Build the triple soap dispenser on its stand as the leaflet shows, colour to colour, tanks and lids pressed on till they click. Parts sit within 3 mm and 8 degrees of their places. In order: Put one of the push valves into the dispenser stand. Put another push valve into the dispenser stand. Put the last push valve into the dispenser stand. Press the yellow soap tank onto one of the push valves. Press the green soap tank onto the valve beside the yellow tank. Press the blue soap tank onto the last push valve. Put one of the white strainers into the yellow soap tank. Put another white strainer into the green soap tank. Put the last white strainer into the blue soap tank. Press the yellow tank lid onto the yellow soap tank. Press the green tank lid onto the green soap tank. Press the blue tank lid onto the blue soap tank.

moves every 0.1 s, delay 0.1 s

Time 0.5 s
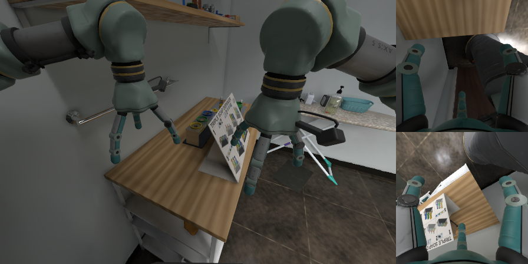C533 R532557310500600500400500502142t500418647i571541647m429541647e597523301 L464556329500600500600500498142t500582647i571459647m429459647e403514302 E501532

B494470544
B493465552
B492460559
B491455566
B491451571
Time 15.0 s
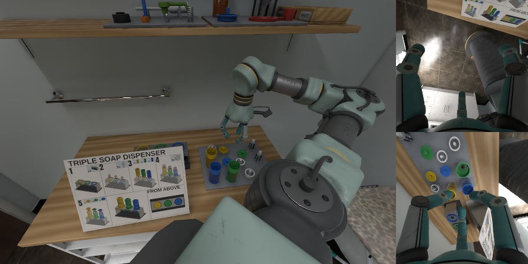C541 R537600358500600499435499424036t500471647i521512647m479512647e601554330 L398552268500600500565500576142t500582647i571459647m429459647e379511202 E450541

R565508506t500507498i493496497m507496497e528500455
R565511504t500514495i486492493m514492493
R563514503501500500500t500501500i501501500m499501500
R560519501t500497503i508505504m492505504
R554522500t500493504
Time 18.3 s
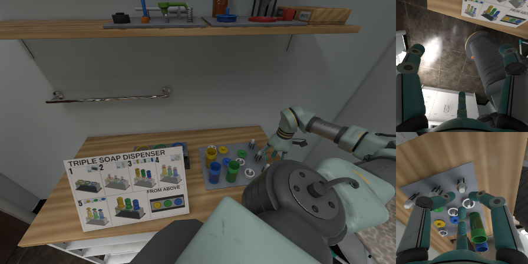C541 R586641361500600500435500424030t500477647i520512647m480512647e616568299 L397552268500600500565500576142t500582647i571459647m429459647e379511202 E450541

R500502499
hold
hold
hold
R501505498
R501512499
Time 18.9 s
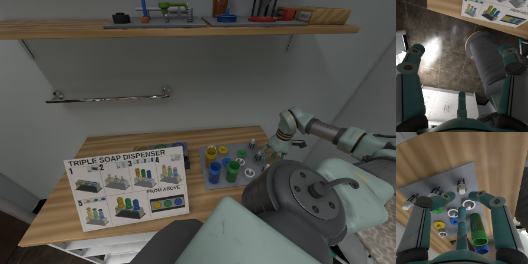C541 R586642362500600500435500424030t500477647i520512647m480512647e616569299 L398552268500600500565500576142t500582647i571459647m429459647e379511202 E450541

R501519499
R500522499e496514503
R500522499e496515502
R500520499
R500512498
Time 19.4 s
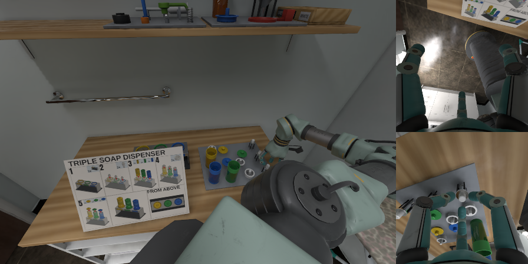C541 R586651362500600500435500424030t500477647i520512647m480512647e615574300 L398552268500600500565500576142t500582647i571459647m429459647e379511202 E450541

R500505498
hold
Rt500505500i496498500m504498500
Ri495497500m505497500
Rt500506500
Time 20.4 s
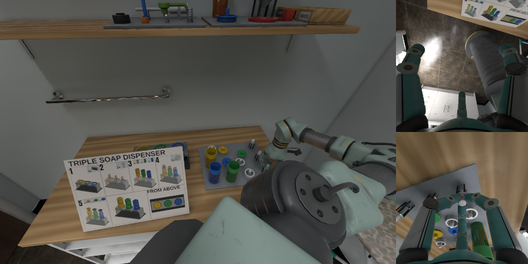C541 R586654362500600500435500424013t500486647i513507648m487508648e614575300 L398552268500600500565500576142t500582647i571459647m429459647e379511202 E450541

Rt500509495i489493493m511493493
Rt500513492i483490488m518490488
Rt500514492i482490488m518489488
hold
hold
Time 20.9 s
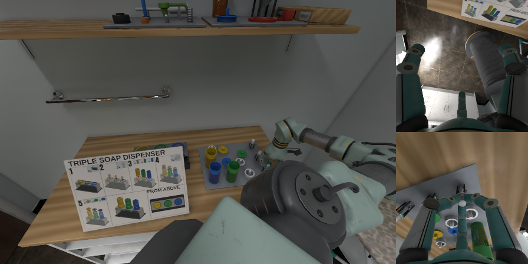C541 R586654362500600500435500424010t500487646i511506646m488507647e614575300 L398552268500600500565500576142t500582647i571459647m429459647e379511202 E450541

R500488499
R500476499
R499457499
R495445499e505475500
R482441501500499500500e501476509
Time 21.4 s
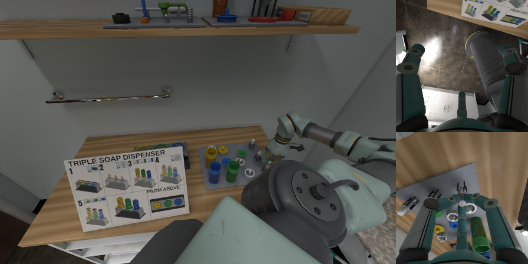C541 R586645362500600500435500424010t500487646i511506646m488507647e615572299 L397552268500600500565500576142t500582647i571459647m429459647e379511202 E450541

R467446503e496481519
R451458506500497500500e491486530
R442469507500496500500e485491539
R436479508500493500500e479495546
R434484508500492500500
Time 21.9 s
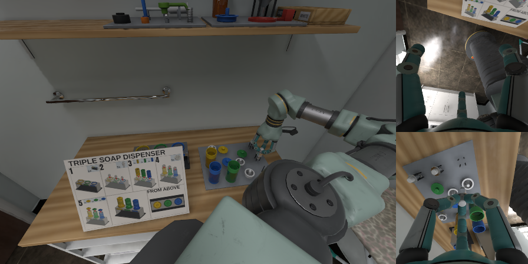C541 R568625364500600501437500422010t500487646i511506646m488507647e614563307 L397552268500600500565500576142t500582647i571459647m429459647e379511202 E450541

R433489508500491500500
R433492507500490500500
R432494507500489500500
R432495506500488501500
R432496506500487501500
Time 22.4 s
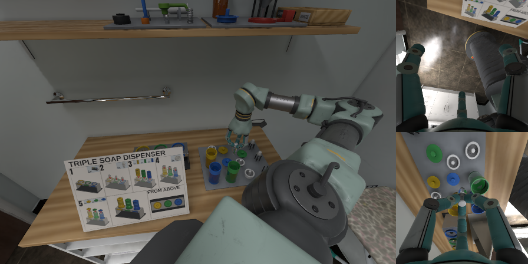C541 R539622368501600500450501414010t500487646i511506646m488507647e601560329 L398553268500600500565500576142t500582647i571459647m429459647e379511202 E450541

R432496506500486501500
R432496506500486500500
R432496506500486500500i483491490
R432496505500486500500
R432496505500485501500
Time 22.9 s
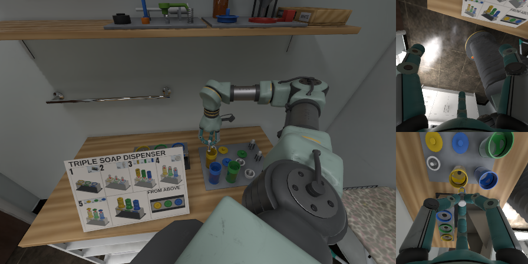C541 R509621372501600500469500405010t500487646i511506646m488507647e578554349 L398553268500600500565500576142t500582647i571459647m429459647e379511202 E450541

R432496504500486501500e435489526
R432495504501486501500e432489522
R432495503501487501500e432488517
R432495503500487500500e430493513
R432496503500488500500e430495508
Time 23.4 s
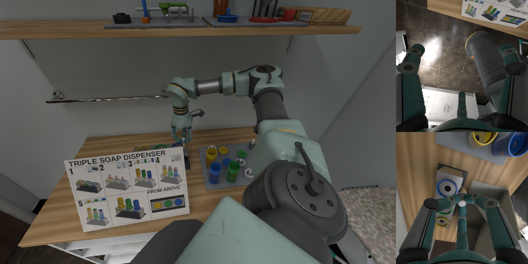C541 R479620375500600500490500401010t500487646i511506646m488507647e551548361 L398552267500600500565500576142t500582647i571459647m429459647e380511201 E450541

R432496502500488500500
R432497502501490501500
R433498502501491501500
R435500502501492501500
R439501501500493501500
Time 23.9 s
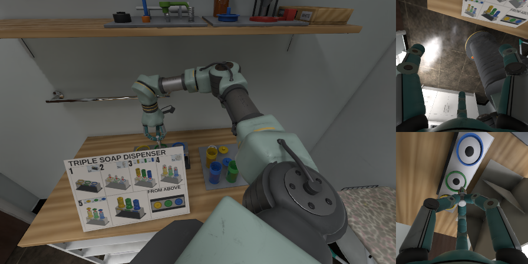C541 R450619377500600500506500400010t500487646i511506646m488507647e521547362 L398552267500600500565500576142t500582647i571459647m429459647e380510201 E450541

R447503500
R457505500501497501500
R471506500
R482506500
R492505500
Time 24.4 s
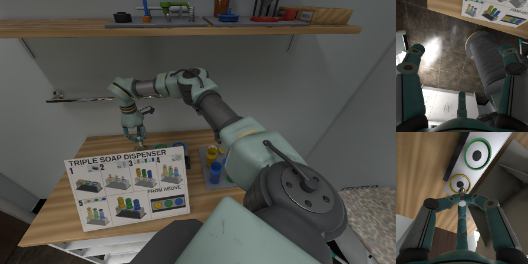C541 R430622378500600500512500401010t500487646i511506646m488507647e498549357 L398552267500600500565500576142t500582647i571459647m429459647e381510201 E450541

R497504499
R500502499
hold
hold
hold
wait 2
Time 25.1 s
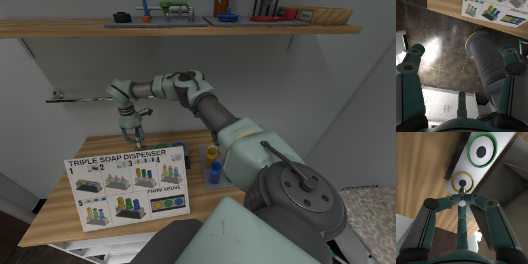C541 R428623378500600500512500401010t500487646i511506646m488507647e495551356 L398552267500600500565500576142t500582647i571459647m429459647e380510201 E450541

R503498498
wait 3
R501499499
hold
hold
R503500501
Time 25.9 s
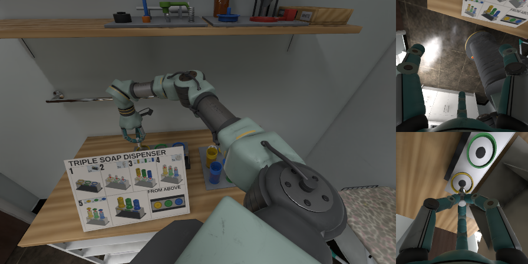C541 R428623378500600500512500401010t500487646i511506646m488507647e495551356 L398552267500600500565500576142t500582647i571459647m429459647e380510201 E450541

R505502502
R505506502
R504511501
R502519500
R501525499
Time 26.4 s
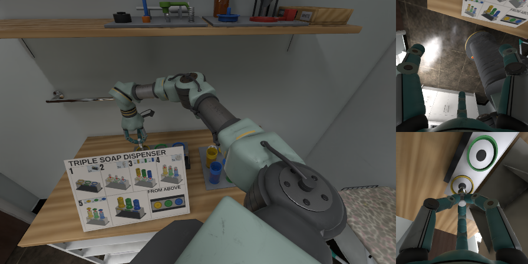C541 R429627379500600500512500401010t500487646i511506646m488507647e496552356 L398552267500600500565500576142t500582647i571459647m429459647e380510201 E450541

R501528498
R500526498500500500500
R501522499
R501518499
R501513498
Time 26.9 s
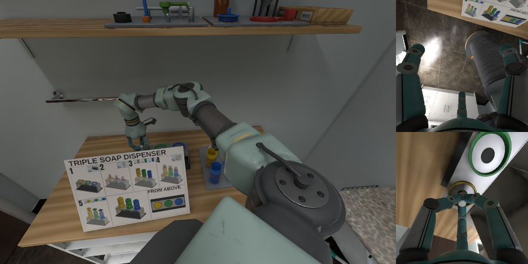C541 R429638379500600500512500401010t500487646i511506646m488507647e494559356 L398552267500600500565500576142t500582647i571459647m429459647e380510201 E450541

R501509498t500510495i487494493m513491492
Rt500503499i495498498m505497498
R501501499t500499500i501500500m499500500 L501499499
Rt500498500i502501500m498501500
Rt500497500i503501500m497502500
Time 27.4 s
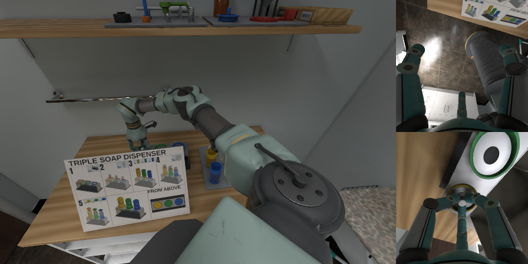C541 R429642379500600500512500401013t500486647i513507647m487507647e494562355 L398552267500600500565500576142t500582647i571459647m429459647e380510201 E450541

Rt500496500i503502500m497502500
Rt500496500i503502500m497502500
hold
hold
hold
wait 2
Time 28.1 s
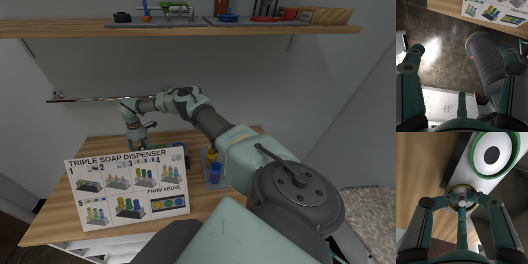C541 R429642379500600500512500401023t500481647i516509647m483510647e494562355 L398552267500600500565500576142t500582647i571459647m429459647e380510202 E450541

R501489499
R504479499t500496500i504502500m497502500
R519471499
R538471500
R555477501
R564485501
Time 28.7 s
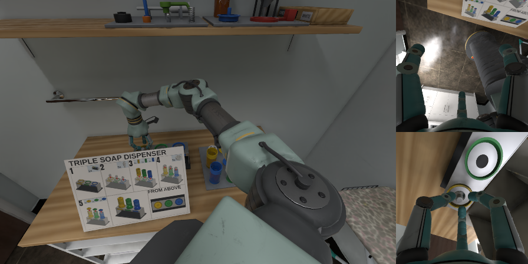C541 R435634379500600501512501401029t500477647i520511647m481511647e501557358 L399552267500600500565500576142t500582647i571459647m429459647e381510202 E450541

R568492501
R568496501
R567498501
R567499501
R567499501
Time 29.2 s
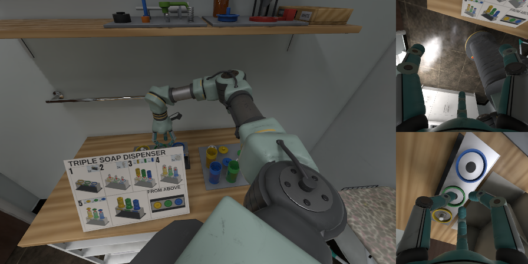C541 R462631380499600501512501401030t500477647i520512647m480512647e529553363 L398552267500600500565500576142t500582647i571459647m429459647e380511201 E450541

R567500501
R567500500
R567501501
R567501501
R567501501
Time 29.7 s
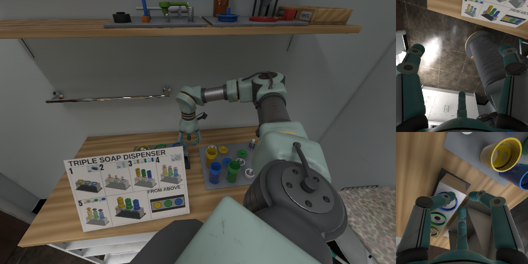C541 R492631381499600500512500401030t500477647i520512647m480512647e557553359 L398552267500600500565500576142t500582647i571459647m429459647e380511202 E450541

R567500501
R567500501
R567500501
R567500501
R567500501
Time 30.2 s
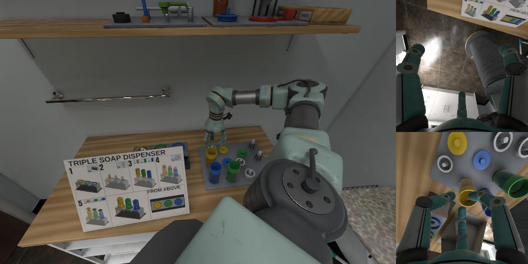C541 R521632382499600500512500401030t500477647i520512647m480512647e581556348 L398552267500600500565500576142t500582647i571459647m429459647e379511202 E450541

R567500501e537507467
R567501501e534508467
R566503501e530509468
R566505501
R566507500
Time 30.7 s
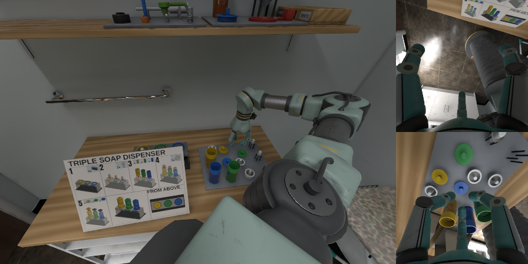C541 R550633383499600500512500401030t500477647i520512647m480512647e598559332 L398552268500600500565500576142t500582647i571459647m429459647e379511202 E450541

R563509500
R558512501
R548515501
R537518500
R524517499e501508498
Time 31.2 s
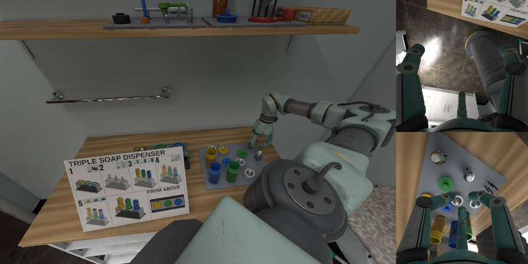C541 R576638383499600500512500401030t500477647i520512647m480512647e606560322 L398552268500600500565500576142t500582647i571459647m429459647e379511202 E450541

R513514500
R505510499
R502506499
hold
hold
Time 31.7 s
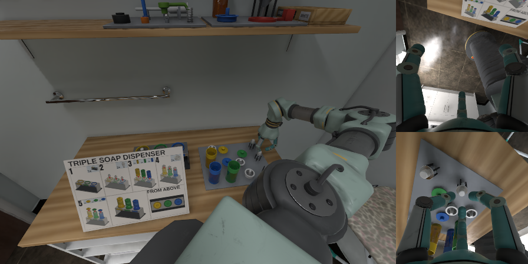C541 R583645383500600500512500401030t500477647i520512647m480512647e607562321 L398552268500600500565500576142t500582647i571459647m429459647e379511202 E450541

hold
hold
hold
R499498499
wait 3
R499503499
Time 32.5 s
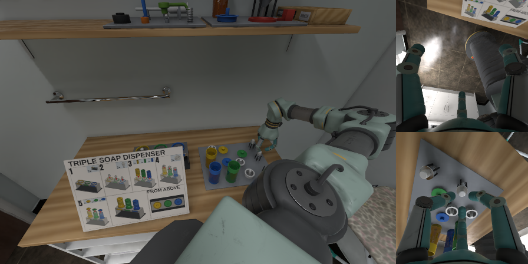C541 R583645384500600500512500401030t500477647i520512647m480512647e606562321 L398552268500600500565500576142t500582647i571459647m429459647e379511202 E450541

R498508499
R498514500
R499516499
R500516499
R500514498
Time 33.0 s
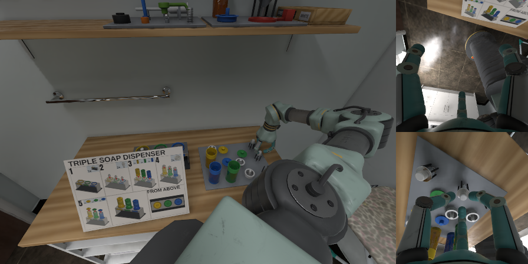C541 R582650384500600500512500401030t500477647i520512647m480512647e605563323 L398552268500600500565500576142t500582647i571459647m429459647e379511202 E450541

R501508499
hold
hold
R500498498t500505500i496498500m504497500
Ri495497500m505497500
Rt500505500m505497500
